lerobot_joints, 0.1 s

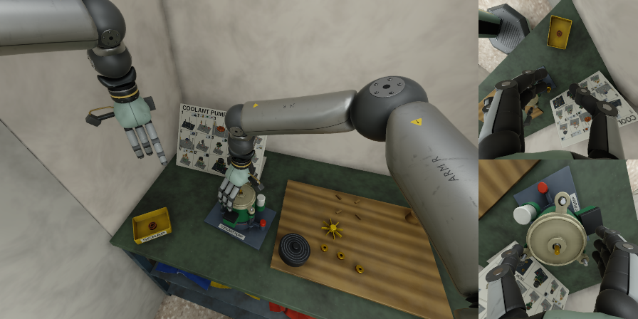R joints 98 5 -118 77 -64 14 31, 572 -12 1018, 0 1 -100, -67 75 1, 117, tips 0 -68 145, 23 66 146, 0 66 146, -23 66 146. L joints 126 31 -126 88 -76 31 -10, 588 251 1224, 0 0 -100, 87 49 0, 35, tips 0 27 145, 23 -26 146, 0 -26 146, -23 -103 129. Torso joints 888. Base. Head -1 45. Camera 139 0 1617, 70 -1 -71, -2 -100 0
{"right_j1.pos": 97.8, "right_j2.pos": 4.9, "right_j3.pos": -117.8, "right_j4.pos": 76.5, "right_j5.pos": -64.3, "right_j6.pos": 13.8, "right_j7.pos": 31.2, "right_grip.pos": 93, "right_thumb_x.pos": 0.0, "right_thumb_y.pos": -68.3, "right_thumb_z.pos": 144.9, "right_index_x.pos": 23.0, "right_index_y.pos": 66.0, "right_index_z.pos": 146.4, "right_middle_x.pos": 0.0, "right_middle_y.pos": 66.2, "right_middle_z.pos": 146.3, "right_ring_x.pos": -23.0, "right_ring_y.pos": 66.1, "right_ring_z.pos": 146.4, "left_j1.pos": 126.0, "left_j2.pos": 31.4, "left_j3.pos": -126.1, "left_j4.pos": 87.8, "left_j5.pos": -75.8, "left_j6.pos": 30.7, "left_j7.pos": -10.2, "left_grip.pos": 28, "left_thumb_x.pos": 0.0, "left_thumb_y.pos": 27.2, "left_thumb_z.pos": 145.2, "left_index_x.pos": 23.0, "left_index_y.pos": -25.7, "left_index_z.pos": 146.4, "left_middle_x.pos": 0.0, "left_middle_y.pos": -25.6, "left_middle_z.pos": 146.1, "left_ring_x.pos": -23.0, "left_ring_y.pos": -102.5, "left_ring_z.pos": 128.9, "t1.pos": 888.1, "forward.pos": 0.0, "left.pos": 0.0, "turn_left.pos": 0.0, "pan.pos": -1.1, "tilt.pos": 45.0}

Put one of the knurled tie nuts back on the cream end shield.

{"right_j1.pos": 99.6, "right_j2.pos": 5.4, "right_j3.pos": -116.7, "right_j4.pos": 77.5, "right_j5.pos": -65.8, "right_j6.pos": 14.9, "right_j7.pos": 31.4, "right_grip.pos": 93, "right_thumb_x.pos": 0.0, "right_thumb_y.pos": -68.6, "right_thumb_z.pos": 145.0, "right_index_x.pos": 23.0, "right_index_y.pos": 66.2, "right_index_z.pos": 146.4, "right_middle_x.pos": 0.0, "right_middle_y.pos": 66.7, "right_middle_z.pos": 146.2, "right_ring_x.pos": -23.0, "right_ring_y.pos": 66.4, "right_ring_z.pos": 146.3, "left_j1.pos": 126.0, "left_j2.pos": 31.4, "left_j3.pos": -126.1, "left_j4.pos": 87.8, "left_j5.pos": -75.8, "left_j6.pos": 30.7, "left_j7.pos": -10.2, "left_grip.pos": 28, "left_thumb_x.pos": 0.0, "left_thumb_y.pos": 27.0, "left_thumb_z.pos": 145.3, "left_index_x.pos": 23.0, "left_index_y.pos": -26.1, "left_index_z.pos": 146.3, "left_middle_x.pos": 0.0, "left_middle_y.pos": -25.8, "left_middle_z.pos": 146.0, "left_ring_x.pos": -23.0, "left_ring_y.pos": -102.6, "left_ring_z.pos": 128.8, "t1.pos": 888.0, "forward.pos": -0.1, "left.pos": 0.1, "turn_left.pos": 0.0, "pan.pos": -1.0, "tilt.pos": 45.1}
